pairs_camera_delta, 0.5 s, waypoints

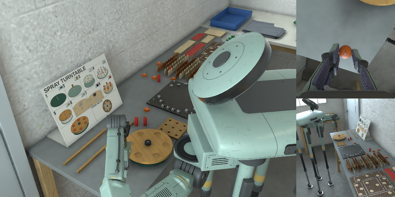R -109 292 1216, 1 82 57, 98 11 -17, 28. Base. Camera 992, -1 -83 -56

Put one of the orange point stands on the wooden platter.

position x=+43 y=-69 z=+45 rotation rx=-0.1 ry=-15.0 rz=-10.2 grip=-28 | base forward=+0 left=+0 turn_left=+0.0
